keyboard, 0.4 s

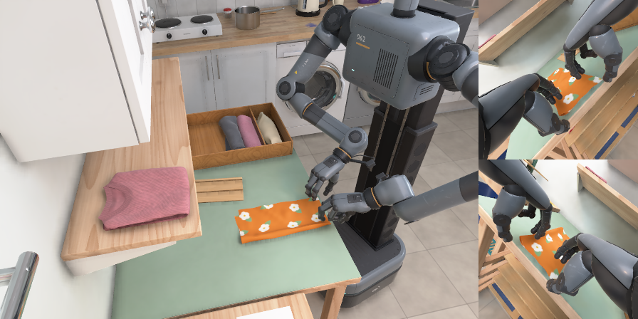R 239 845 811, -23 96 -16, -84 -27 -47, 46, tips 17 16 123, 26 78 125, 6 78 124, -13 40 66. L 262 845 706, -27 96 5, 96 28 -10, 46, tips 17 -16 124, 26 -78 125, 6 -78 124, -13 -40 66. Base. Camera 1699, -3 64 77, 100 5 0

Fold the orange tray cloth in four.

R> f10 s2 e1 z2 index 0 1 0 middle 0 1 0 L> a2 f9 w1 l1 middle 0 -1 0
